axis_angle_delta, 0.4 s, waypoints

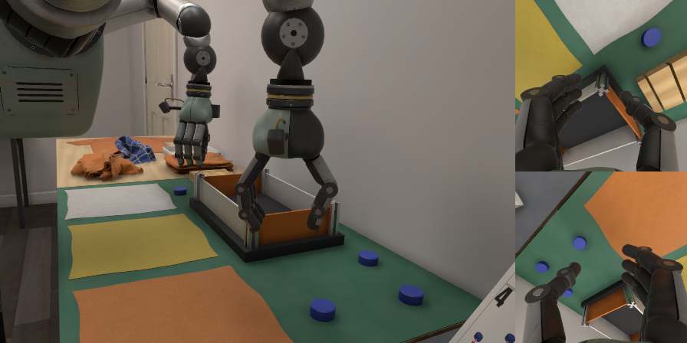R 334 -350 145, 1 0 -100, -82 58 -1, 59, tips 0 -39 145, 23 38 147, 0 38 147, -23 38 147. L 365 136 129, -5 -3 -100, 64 77 -5, 55, tips 0 37 145, 23 -35 147, 0 -35 147, -23 -35 147. Base. Camera 66 -795 330, 44 87 -23, 90 -44 4

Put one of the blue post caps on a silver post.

right position: 0.0 0.1 0.0; rotation: -1.00 0.07 0.05 0.1; gripper: 5.9; index: 0.0 0.0 0.0; middle: 0.0 0.0 0.1; ring: 0.0 0.0 0.0
left position: -0.3 8.8 -0.2; rotation: 0.07 -0.07 1.00 27.8; gripper: 5.6; thumb: 0.0 0.1 0.0; index: 0.0 0.0 0.0; middle: 0.0 0.0 0.0; ring: 0.0 0.0 0.0
base: 0.0 0.0 0.0
